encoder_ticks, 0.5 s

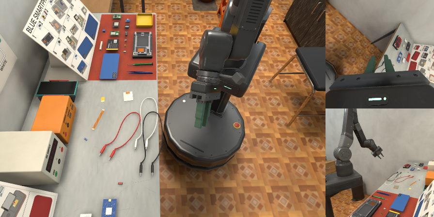R joints -11 26 133 -16 -24 -51, 460 44 194, 66 25 -70, 75 -26 61, 25. Torso joints 488. Base. Camera 799 92 751, -49 -26 -83, -49 87 2
1917,2338,3558,1861,1774,1472,25,488,0,0,2048

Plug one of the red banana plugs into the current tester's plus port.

2173,2443,3494,1583,1700,1771,25,488,0,0,2048
